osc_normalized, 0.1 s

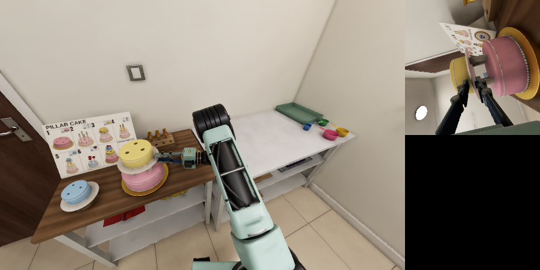R 483 351 149, -2 100 3, -1 3 -100, 22. Base. Camera 7 136 649, 80 0 -60, 0 -100 0

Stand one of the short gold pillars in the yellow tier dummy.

[0.017, -0.060, -0.004, 0.000, 0.055, -0.027, 0.68, 0.000, 0.000, 0.000]
